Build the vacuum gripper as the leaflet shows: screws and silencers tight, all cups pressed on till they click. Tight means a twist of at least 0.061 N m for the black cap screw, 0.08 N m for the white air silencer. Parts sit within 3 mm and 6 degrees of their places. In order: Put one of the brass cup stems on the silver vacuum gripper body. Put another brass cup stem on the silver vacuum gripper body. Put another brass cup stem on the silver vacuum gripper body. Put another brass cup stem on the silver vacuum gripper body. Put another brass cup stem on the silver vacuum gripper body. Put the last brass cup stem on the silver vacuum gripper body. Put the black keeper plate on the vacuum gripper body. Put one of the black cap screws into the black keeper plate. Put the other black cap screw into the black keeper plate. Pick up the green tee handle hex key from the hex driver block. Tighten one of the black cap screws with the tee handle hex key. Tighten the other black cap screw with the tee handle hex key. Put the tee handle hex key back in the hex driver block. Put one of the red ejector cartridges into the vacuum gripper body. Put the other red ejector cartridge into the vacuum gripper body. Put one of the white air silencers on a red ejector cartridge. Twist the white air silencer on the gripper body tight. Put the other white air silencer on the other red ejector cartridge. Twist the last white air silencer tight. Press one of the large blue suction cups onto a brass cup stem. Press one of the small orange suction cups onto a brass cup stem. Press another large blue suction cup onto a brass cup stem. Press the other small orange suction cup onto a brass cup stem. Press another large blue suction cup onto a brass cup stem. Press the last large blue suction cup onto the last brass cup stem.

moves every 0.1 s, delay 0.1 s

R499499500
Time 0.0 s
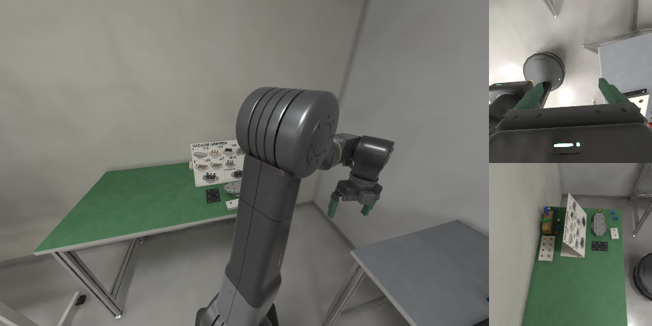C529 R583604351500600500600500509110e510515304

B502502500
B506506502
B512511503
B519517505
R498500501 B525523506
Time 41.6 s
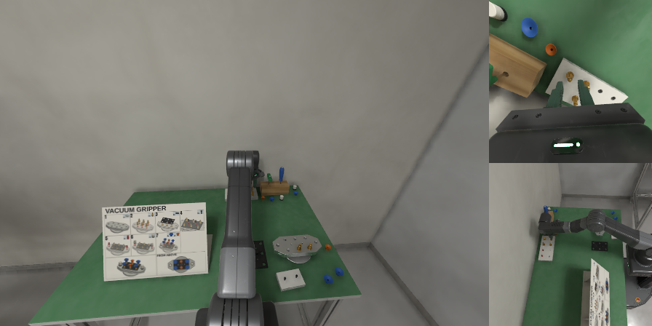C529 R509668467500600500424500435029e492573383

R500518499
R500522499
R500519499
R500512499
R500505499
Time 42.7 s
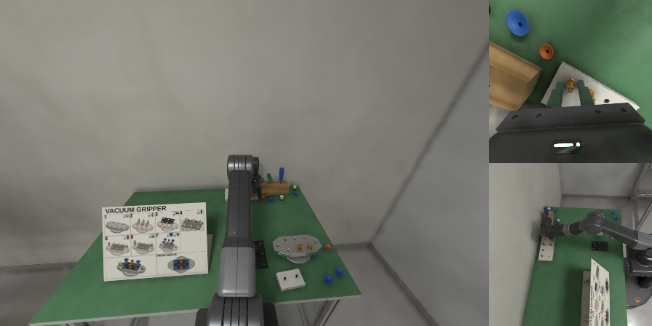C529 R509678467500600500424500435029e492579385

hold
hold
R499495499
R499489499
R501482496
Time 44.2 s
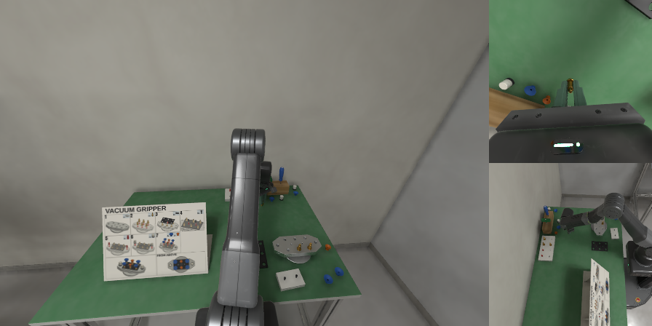C529 R523666429500600500418500443011e499547365

R518497448500503500500
R518497448499503500500
R517498448499504500500
R517498448500504500500
R518497448500504500500
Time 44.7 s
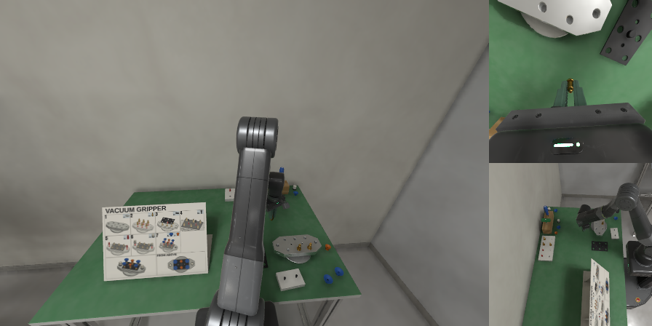C529 R533665401499600500414500449011e505535351

R518497449499504499500
R518498449499503499500
R517500450500503500500
R515502453500504500500
R512505463
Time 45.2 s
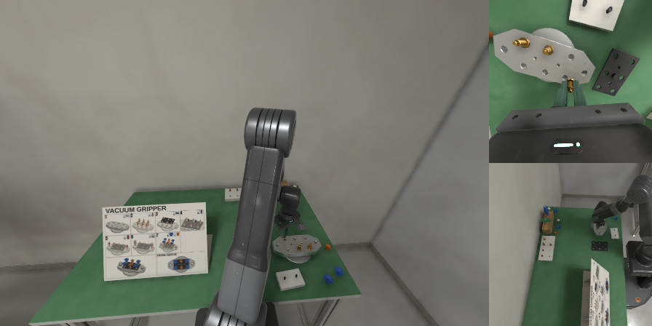C529 R543665374499600501411500455011e511528338

R507507477
R503506489499501500500
hold
hold
hold
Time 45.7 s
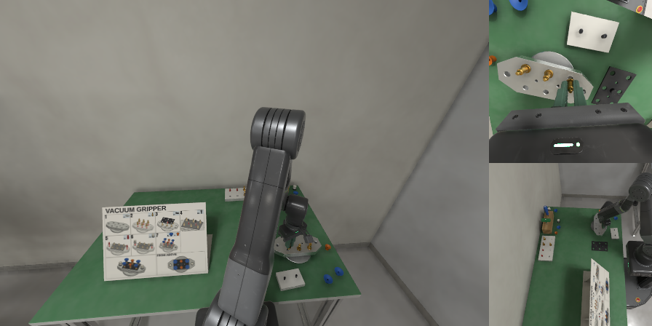C529 R545667366499600500410499457011e514527336

hold
R500500500
R500502500
R499504500
R499504499
R499504499
R499504499
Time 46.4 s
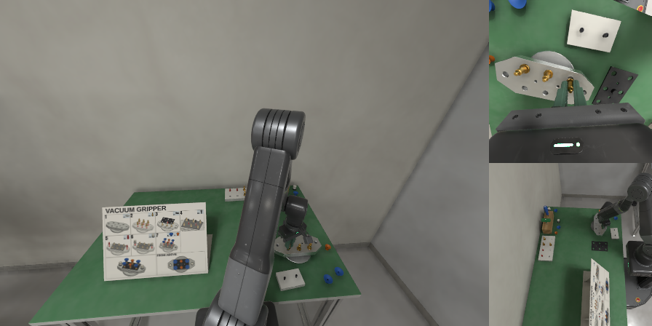C529 R546669366499600500410499457011e515528337

R499504499
R500504499
R499505499
R499505500
R499504500
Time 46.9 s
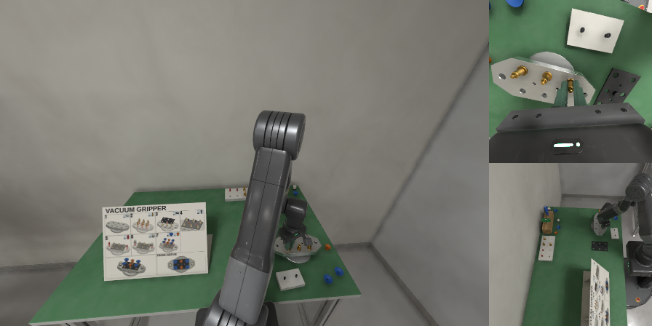C529 R546672366499600500410499457011e516529339

hold
hold
R499501499501500500513
hold
hold
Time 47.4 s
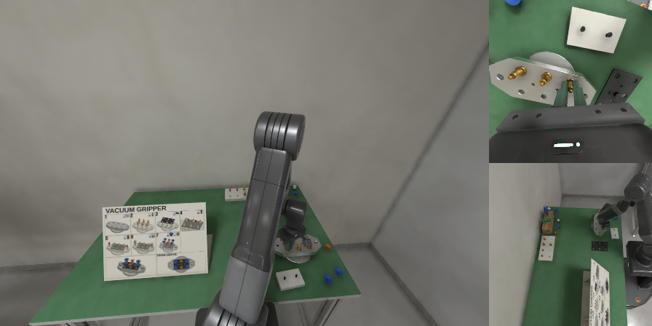C529 R546673366500600500410500457016e516530340

hold
R500498499
R500493499
R499486500
R499479500500499499500
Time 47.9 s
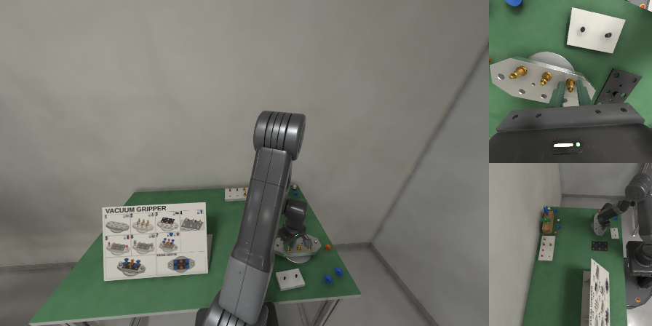C529 R546671366499600500410500457024e516530339

R499475501500497500504
R495478511501489500500
R491484524502480500500
R488491535502473500500
R486495542503469500500
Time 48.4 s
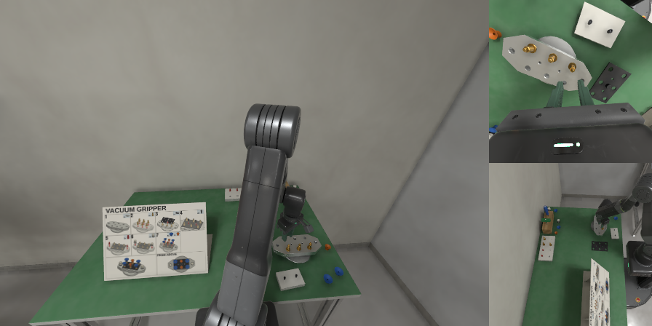C529 R543661373500600502421501438028e511525333

R485499544503468499500
R484500544503468499500
R484501544504467499500
R485501544504467499500
R485502544504468498500
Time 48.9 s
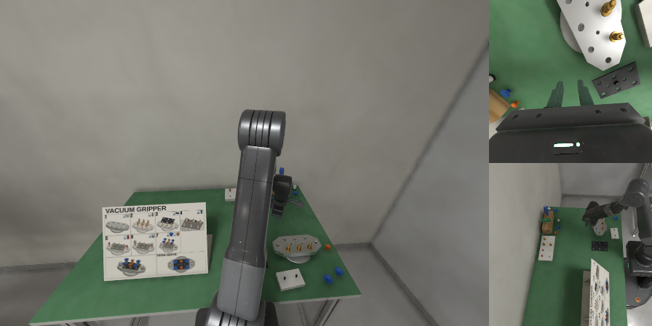C529 R535661397499600507471506404028e506529342

R485502544504468498500
R485501544504468497500
R485501544504468497500
R485501544504468497500
R485501544504468496500
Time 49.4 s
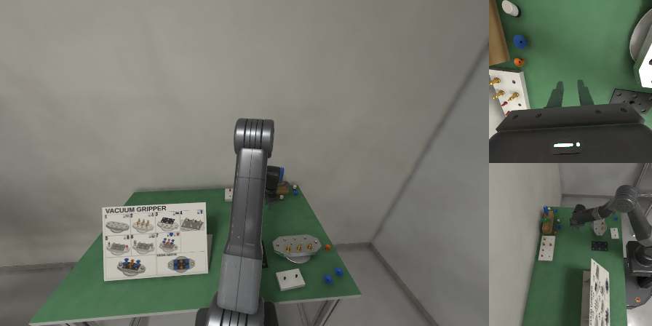C529 R527662422498599512531512406028e503537353

R485501544505468496500
R484501544505468496500
R485501544504468495500
R485501544504468494500
R485501544505468494500
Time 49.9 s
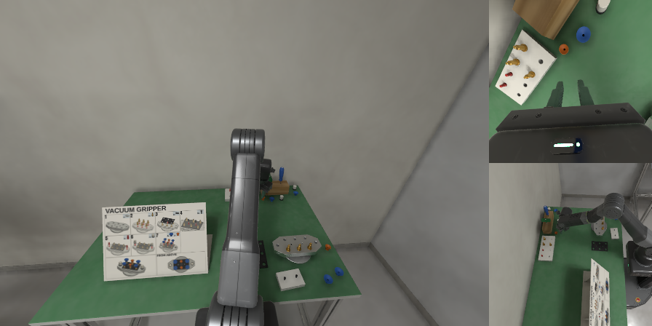C529 R519663446497598518580513442028e499547365

R485501543505468494500
R485502543505468494500
R485503543504469494500
R487505538504472494500
R489506532504477495500
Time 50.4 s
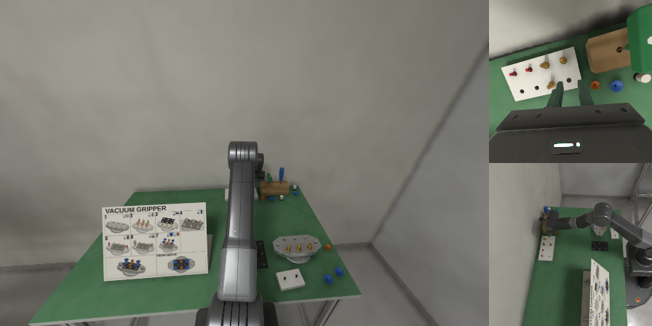C529 R510665470496597523600505498028e495561376

R493506521503485497500
R496506511502492498500
R498504504
R499501501
R500499499500500500500
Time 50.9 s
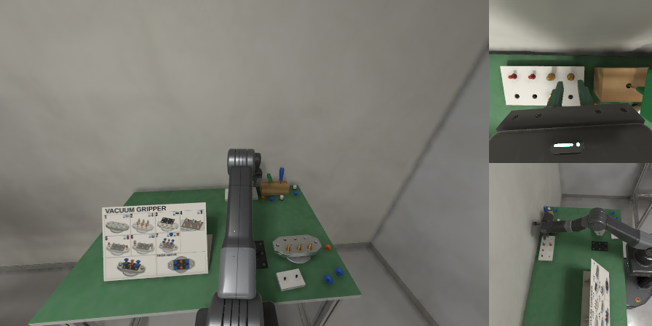C529 R508668478495597525598500518028e493571381

R500499499
hold
R500500499
R500504500
R499509501
R499516503
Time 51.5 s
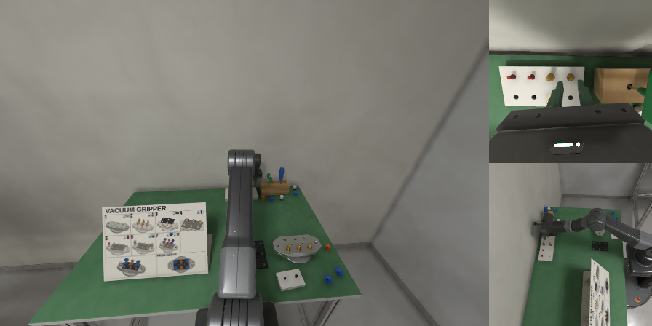C529 R508669479495597525598500518028e493572382

R499520505
R499518504
R499512503
R499505501
hold
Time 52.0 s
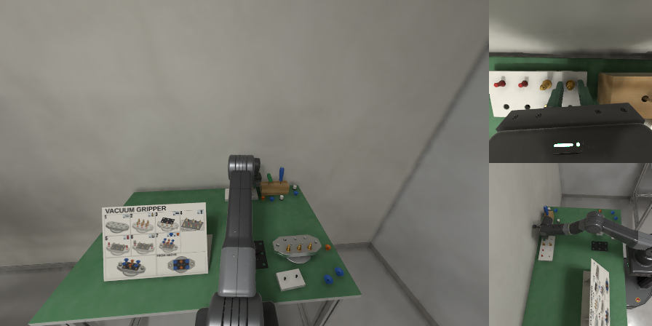C529 R508678481495597525598500518028e493579385

hold
R500499499500500500472
hold
hold
hold
hold
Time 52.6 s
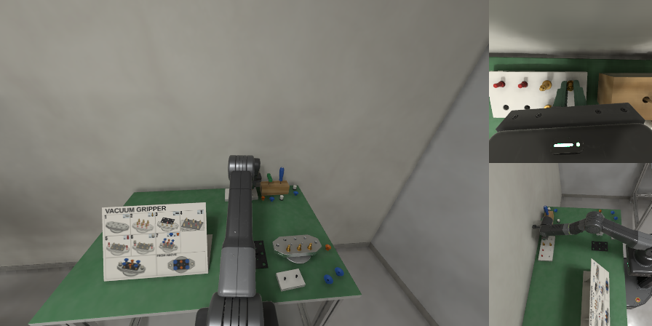C529 R507678481495597525598500518011e493579385

hold
R500496498
R500489498
R501482497
R503477493
R509478483500502500500
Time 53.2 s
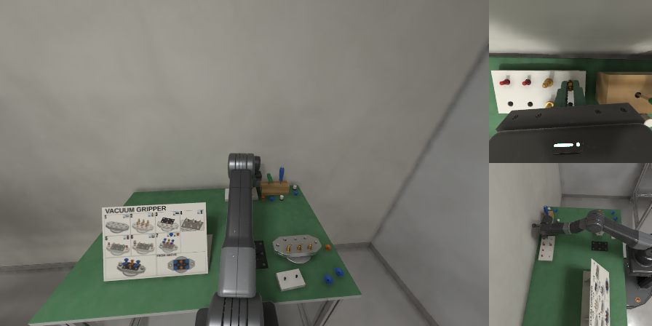C529 R508673480495597525598500518011e493577384

R518482470500503500500
R524489460500503500500
R527493455500503500500
R527496454500503500500
R528497453499503500500
